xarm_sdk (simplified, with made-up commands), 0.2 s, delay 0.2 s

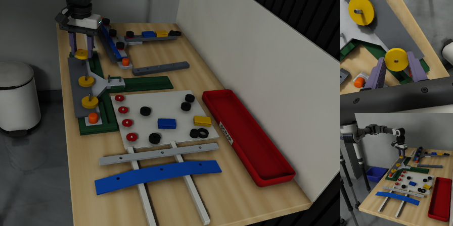R 552 244 64, 0 -1 -100, -92 40 -1, 40. Base. Camera 512 -601 536, 31 71 -64, 95 -29 15
arm.set_servo_cartesian([552.5, 244.1, 63.7, -179.5, -0.6, -113.6])
arm.set_gripper_position(308)
base.move(0.0, 0.0, 0.0)

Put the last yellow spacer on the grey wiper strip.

arm.set_servo_cartesian([552.7, 244.0, 46.3, -179.4, -0.6, -113.6])
arm.set_gripper_position(271)
base.move(-0.2, 0.1, 0.0)
